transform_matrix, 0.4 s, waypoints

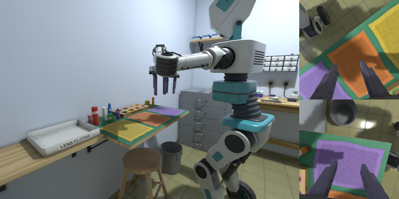R 486 107 149, -2 7 -100, -97 -24 0, 54. L 331 366 188, 1 -2 -100, 24 97 -2, 52. Base. Camera -319 969 336, 76 -61 -21, -62 -78 -1
right matrix: 0.243 -0.970 -0.017 0.486 -0.967 -0.244 0.068 0.107 -0.070 0.000 -0.998 0.149; gripper: 0.054
left matrix: -0.970 0.242 0.008 0.331 0.242 0.970 -0.018 0.366 -0.012 -0.015 -1.000 0.188; gripper: 0.052
base: 0.000 0.000 0.000

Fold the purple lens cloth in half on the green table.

right matrix: 0.243 -0.970 -0.019 0.486 -0.967 -0.244 0.068 0.107 -0.071 0.001 -0.997 0.133; gripper: 0.052
left matrix: -0.766 0.642 0.019 0.407 0.642 0.766 -0.034 0.287 -0.036 -0.014 -0.999 0.159
